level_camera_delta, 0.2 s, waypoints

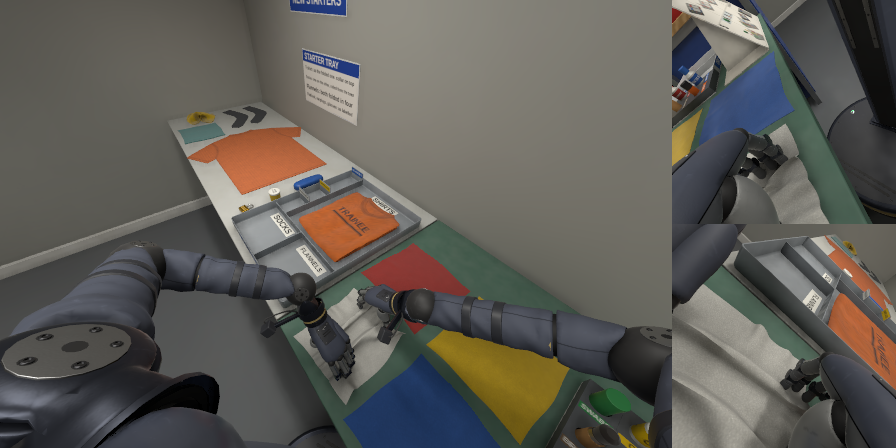R 107 681 324, -1 100 2, -66 -2 75, 87, tips 14 -10 124, 21 88 126, 4 96 125, -13 89 122, -28 94 107. L -21 681 204, 1 100 -1, -66 2 75, 81, tips 14 5 124, 21 -89 125, 4 -92 125, -13 -88 121, -28 -94 107. Base. Head 24 44. Camera 695, 0 69 72, 100 0 0

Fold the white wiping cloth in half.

R502504499500501500488t501504501i500485500m500497500r500486500l500483502 L499504501500501500486t501503500i500517500m500519500r500516500l500520502 E495500
